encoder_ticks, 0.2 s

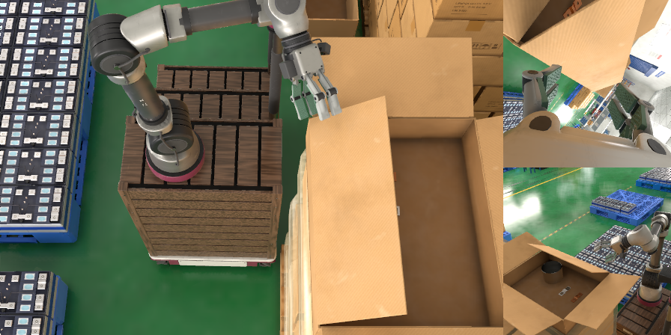R joints -103 -16 105 -55 81 165, 416 302 1427, 75 34 -57, 45 37 81, 90. Camera 1107 166 2652, -41 -1 -91, -2 100 0
874,1870,3245,1426,2974,3920,90

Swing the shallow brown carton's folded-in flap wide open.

837,1997,3118,1436,3069,3909,90
